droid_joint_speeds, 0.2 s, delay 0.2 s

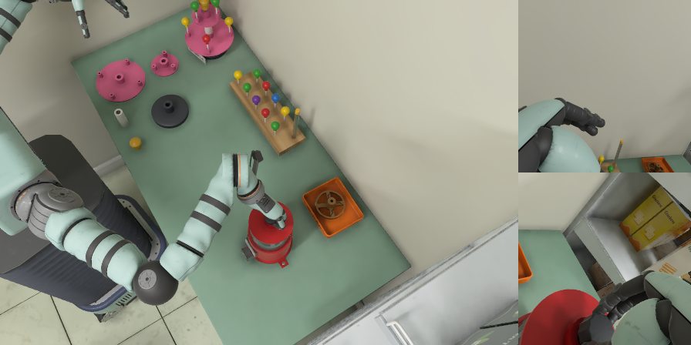R joints 49 94 -33 99 107 -127 140, 447 -545 238, 0 1 -100, 17 -99 -1, 24, tips 12 22 104, 19 57 105, 4 59 105. L joints 94 44 -23 113 -134 97 -105, 405 -26 523, -6 -85 -53, -100 8 -2, 81, tips 13 10 103, 18 -89 104, 3 -89 105. Torso joints 266. Camera 201 -788 1335, 25 30 -92, 75 -66 0

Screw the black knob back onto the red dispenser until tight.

[0.01, -0.01, 0.00, -0.02, 0.03, -0.01, 0.01, 0.90, 0.000, 0.000, 0.000, 0.000, 0.000, 0.000, 0.000, 0.000, 0.000, 0.00, 0.00, 0.00, 0.00, 0.00, 0.00, 0.00, 0.00, 0.000, 0.000, 0.000, 0.000, 0.000, 0.000, 0.000, 0.000, 0.000, 0.000]
